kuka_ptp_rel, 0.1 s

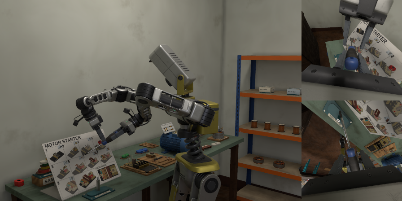R joints 103 9 -108 53 -52 104 43, 479 -74 284, -43 1 -90, -2 -100 -1, 50. L joints 114 -7 -113 114 -129 91 128, 426 -72 285, 87 0 -50, -1 -100 0, 33. Torso joints 472. Base. Camera 783 1559 717, -33 -93 -14, -94 33 0

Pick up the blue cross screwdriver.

R: PTP_REL {A1 0.55, A2 -1.47, A3 0.26, A4 -3.58, A5 0.04, A6 2.15, A7 -1.36}
L: GRIP(22.7)
